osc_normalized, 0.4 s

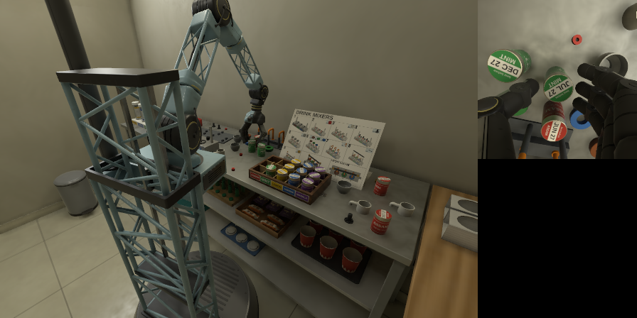R 647 -9 874, -17 6 -98, 0 100 6, 56, tips 0 -41 176, 30 38 178, 0 39 178, -30 38 178. Base. Camera -435 -510 1367, 78 43 -46, 47 -88 -3

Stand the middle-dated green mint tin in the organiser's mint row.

[0.000, 0.000, 0.000, 0.000, 0.000, 0.000, 0.50, 0.000, 0.064, 0.002, 0.000, -0.066, 0.000, 0.000, -0.067, -0.006, 0.000, -0.059, 0.001, 0.000, 0.000, 0.000]
